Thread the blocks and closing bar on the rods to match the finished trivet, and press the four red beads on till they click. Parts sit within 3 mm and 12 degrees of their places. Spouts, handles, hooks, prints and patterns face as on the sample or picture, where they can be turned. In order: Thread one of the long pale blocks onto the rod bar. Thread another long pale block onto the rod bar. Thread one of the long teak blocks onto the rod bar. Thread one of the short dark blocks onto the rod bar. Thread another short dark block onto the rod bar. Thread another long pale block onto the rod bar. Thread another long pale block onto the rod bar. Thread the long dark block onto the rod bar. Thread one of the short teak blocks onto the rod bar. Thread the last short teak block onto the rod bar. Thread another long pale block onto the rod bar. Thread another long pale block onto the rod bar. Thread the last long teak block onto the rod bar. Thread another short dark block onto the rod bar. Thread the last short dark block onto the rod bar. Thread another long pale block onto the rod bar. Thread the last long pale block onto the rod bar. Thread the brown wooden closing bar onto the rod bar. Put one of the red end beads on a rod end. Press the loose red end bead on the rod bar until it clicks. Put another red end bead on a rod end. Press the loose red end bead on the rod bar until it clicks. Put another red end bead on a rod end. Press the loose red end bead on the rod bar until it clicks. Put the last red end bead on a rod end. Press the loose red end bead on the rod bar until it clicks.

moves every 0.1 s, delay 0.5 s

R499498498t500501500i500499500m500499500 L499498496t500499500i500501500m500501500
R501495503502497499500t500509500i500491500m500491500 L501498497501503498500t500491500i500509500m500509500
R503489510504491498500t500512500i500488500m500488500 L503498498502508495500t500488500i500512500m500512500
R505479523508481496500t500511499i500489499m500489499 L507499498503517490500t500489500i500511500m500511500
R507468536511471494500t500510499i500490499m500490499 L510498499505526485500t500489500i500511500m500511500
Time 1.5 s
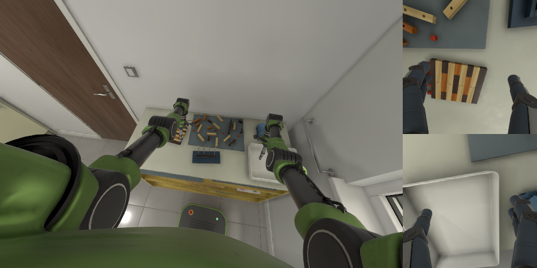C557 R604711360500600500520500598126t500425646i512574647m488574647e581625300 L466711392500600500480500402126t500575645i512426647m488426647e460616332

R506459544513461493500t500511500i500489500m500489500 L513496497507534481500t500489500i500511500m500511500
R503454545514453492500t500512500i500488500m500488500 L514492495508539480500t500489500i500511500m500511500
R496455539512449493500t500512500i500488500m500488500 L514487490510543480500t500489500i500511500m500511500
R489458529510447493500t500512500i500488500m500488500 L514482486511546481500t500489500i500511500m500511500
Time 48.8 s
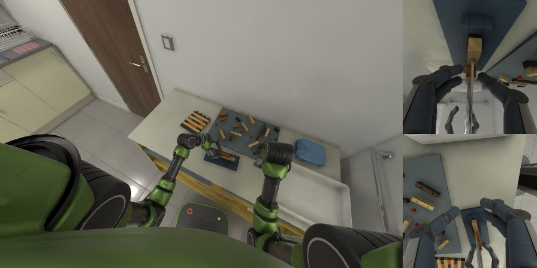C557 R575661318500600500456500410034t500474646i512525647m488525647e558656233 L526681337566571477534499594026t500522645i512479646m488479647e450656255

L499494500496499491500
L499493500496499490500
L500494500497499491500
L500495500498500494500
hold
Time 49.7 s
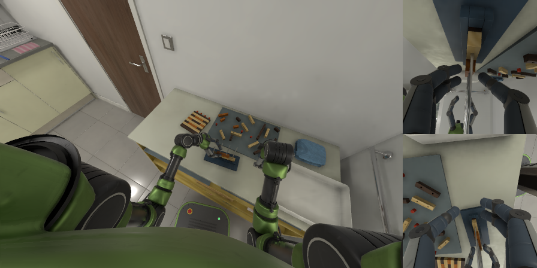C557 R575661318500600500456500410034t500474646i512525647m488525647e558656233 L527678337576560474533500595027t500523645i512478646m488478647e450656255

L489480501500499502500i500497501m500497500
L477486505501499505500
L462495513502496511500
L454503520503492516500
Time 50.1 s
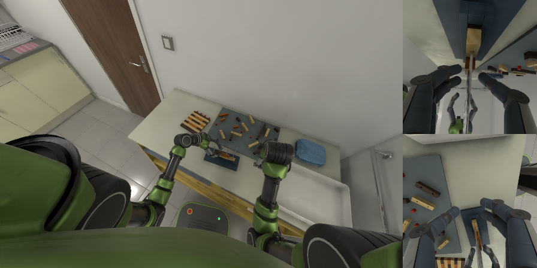C557 R575661318500600500456500410034t500474646i512525647m488525647e558656233 L527677337577559473533500594029t500524645i512477646m488478647e450656255

L462508529502484520500
L478510535502477522500
L498509534501475520500
L512507529501476517500
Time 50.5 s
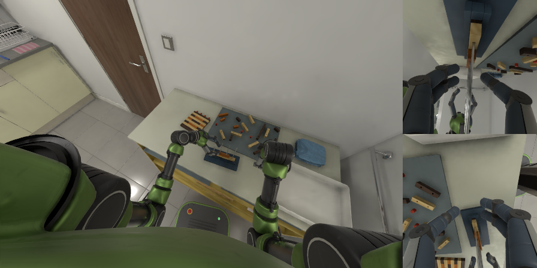C557 R575661318500600500456500410034t500474646i512525647m488525647e558656233 L519672339573563475531501595035t500527645i512474647m488475647e450656255

L521506524500477514500
L526505523499475514500
L536507525497468517500
L547508527494461520500
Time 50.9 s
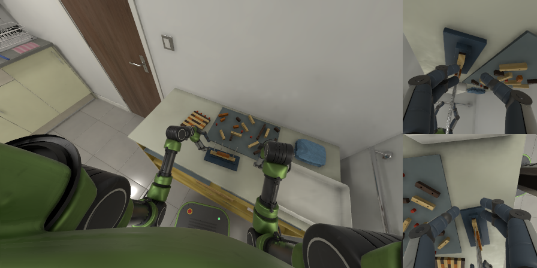C557 R575661318500600500456500410034t500474646i512525647m488525647e558656233 L510676351560580492507505600035t500527645i512474647m488475647e451656259

L556509525492455521500
L558508521491454520500
L552507514490458518500
L544507509489462515500
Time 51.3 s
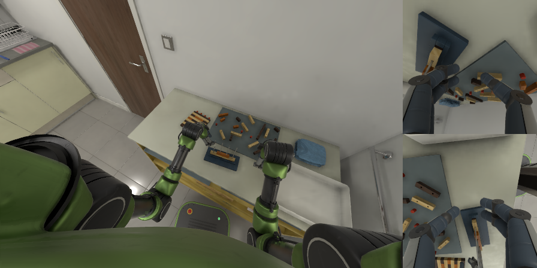C557 R575661318500600500456500410034t500474646i512525647m488525647e558656233 L518679360544590506475506597035t500527645i512474647m488475647e457655269

L536508506489467512500
L529508505490473508500
L520506504492480506500
L510504501495489503500
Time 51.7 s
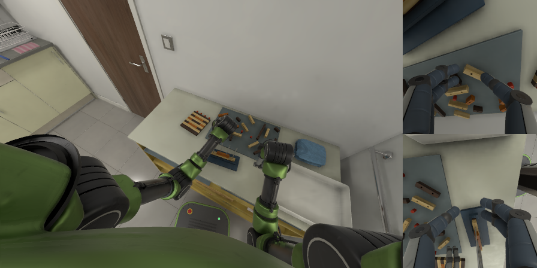C557 R575661318500600500456500410034t500474646i512525647m488525647e558656233 L537683368516598511428504569035t500527645i512474647m488475647e482645289

L502501499498495501500
hold
L498499499
hold
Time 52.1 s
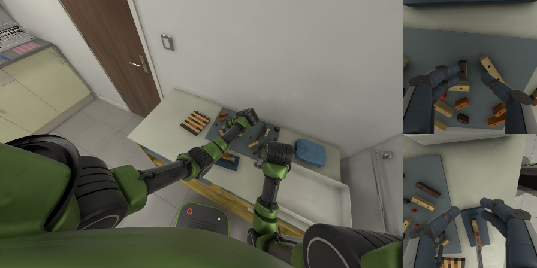C557 R574661317500600500456500410034t500474646i512525647m488525647e558656232 L547685371502600503409501542035t500527645i512474647m488475647e497630301

L500503499t500495500i500506500m500505500
L502509499500501500500
L503514498i500506500m500505500
L503516497t500496500i500506500m500505500
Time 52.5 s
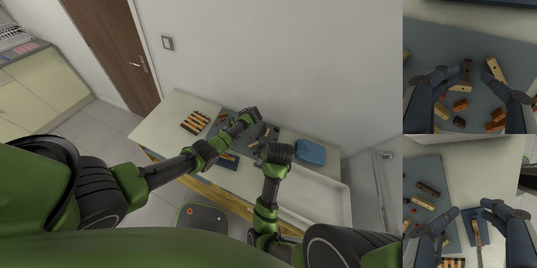C557 R574661317500600500456500410034t500474646i512525647m488525647e558656232 L549686371500600500406500535035t500527645i512474647m488475647e502623306

L501513497t500496500i500506500m500505500
L500509498t500496500i500506500m500505500
L499505499t500496500i500506500m500505500
Lt500496501i500506500m500505500
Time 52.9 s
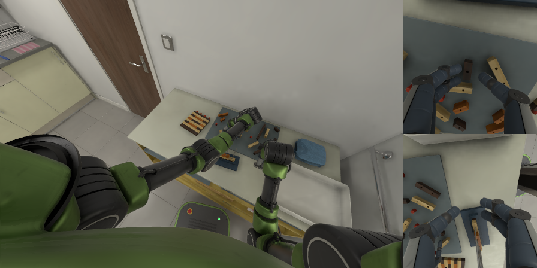C557 R575661317500600500456500410034t500474646i512525647m488525647e558656232 L550689371500600500407500536026t500522645i512480647m488479647e503622306

Lt500496501i500506500m500505500
Lt500499499i500502499m500501499
Lt500495497i500504497m500503498
hold
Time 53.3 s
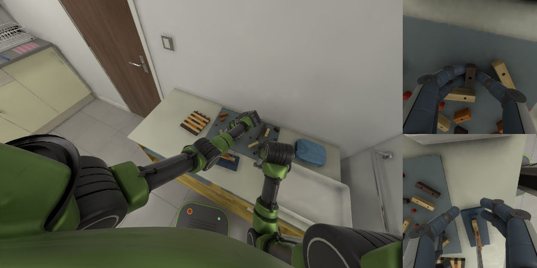C557 R575661317500600500456500410034t500474646i512525647m488525647e558656232 L551693370500600500407500536015t500518645i512486647m488485647e504621306

Li500505498m500504499
hold
L499494499
L499483499
L497469498501505500500
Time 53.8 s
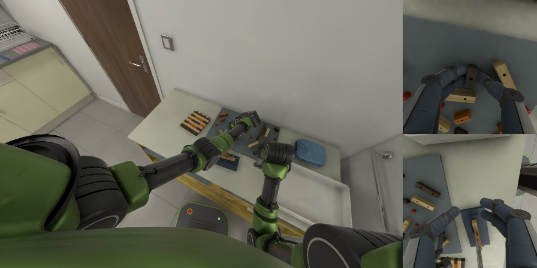C557 R575661317500600500456500410034t500474646i512525647m488525647e558656232 L551693370500600500407500536012t500516645i512488647m488487646e504620306

L493455495501517500500
L487447490501529500500
L480444483500540500500
L473444476500547500500
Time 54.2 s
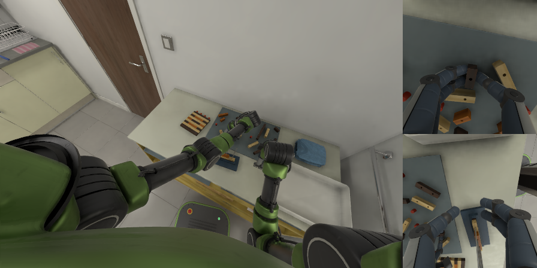C557 R575661317500600500456500410034t500474646i512525647m488525647e558656232 L551692370500600500407500536012t500516645i512489647m488487647e504621306

L468444468500546500500
L465444463500543501500
L463445458500539501500
L462449455500539502500
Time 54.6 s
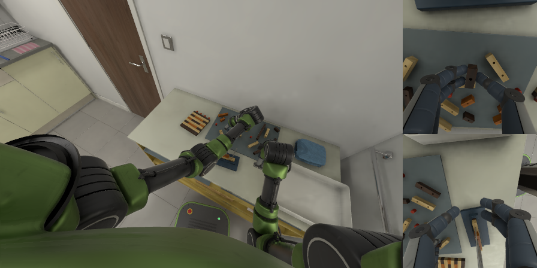C557 R574661317500600500456500410034t500474646i512525647m488525647e558656232 L549679369501600500414500552012t500516645i512489647m488487647e500628301

L460458452500543501500
L459470451500546501500
L465487458500542500500
L474500469500533500500
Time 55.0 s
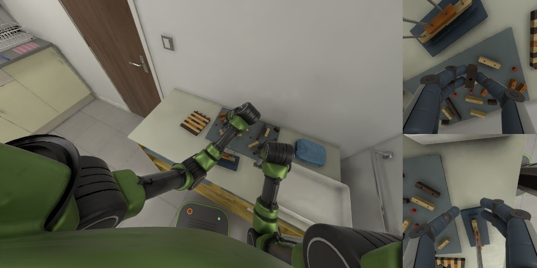C557 R575661318500600500456500410034t500474646i512525647m488525647e558656233 L538657358501600500459500591012t500516645i512489647m488487647e487642289

L485505482500520500500
hold
L498501498499503500500
hold
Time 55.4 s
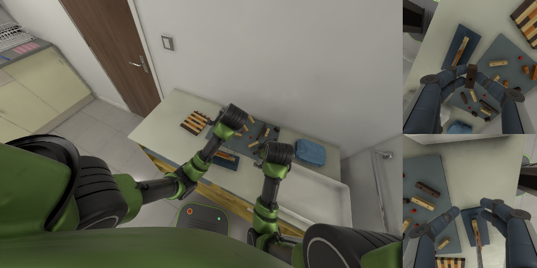C557 R575661318499600500456500410034t500474646i512525647m488525647e558656233 L526644343500600500503500600012t500516645i512489647m488487647e479648283

hold
hold
L500500500500499500500
L500501502500498501500
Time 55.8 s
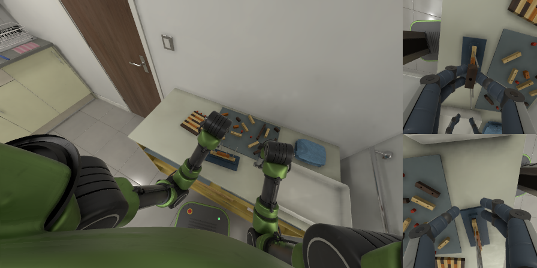C557 R575661318500600500456500410034t500474646i512525647m488525647e558656233 L520644335501600501533499595012t500516645i512489647m488487647e472652277

L501501504499498501500
L501501504499497500500
L501501504499497500500
L501501504499497500500
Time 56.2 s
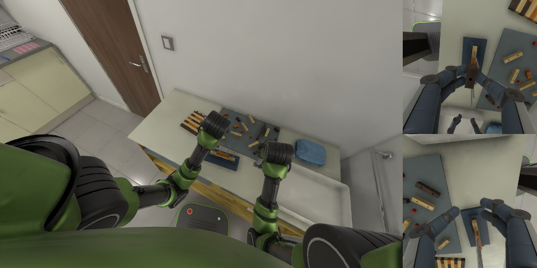C557 R575661318500600500456500410034t500474646i512525647m488525647e558656233 L520645335500600500533500594012t500516645i512489647m488487647e472652277

L500500504499498500500
L500500504499498500500
L500501502
L500502500
